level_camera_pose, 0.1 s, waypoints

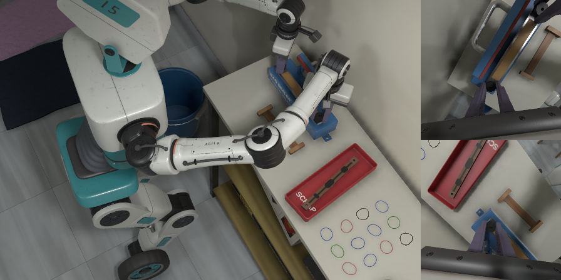R 310 1537 922, 0 100 0, -93 -1 37, 24. L 209 1537 1103, 0 100 0, -35 0 -94, 25. Base. Camera 1620, -1 88 48, 100 1 0
R577884480500600500407499537024 L552884526500600500465500406025 B500500500

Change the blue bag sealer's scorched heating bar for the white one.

R577884480500600500406500535035 L552884526500600500466500406035
